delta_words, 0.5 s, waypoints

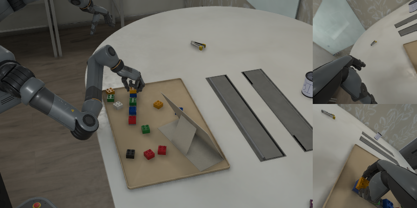R -112 1115 1539, 2 100 0, 100 -2 -1, 25, tips 16 26 123, 25 67 124, 6 68 124, -14 42 57. L -259 913 1741, 0 100 0, -68 0 -73, 96, tips 17 13 122, 29 -106 123, 6 -107 125, -18 -107 121. Camera 2225, 0 62 79, 100 0 0

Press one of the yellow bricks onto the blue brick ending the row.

R down 4 tipleft 1 close 14t501500500i500499500m500499500r500501500 L right 1 down 1 away 1 tipaway 0
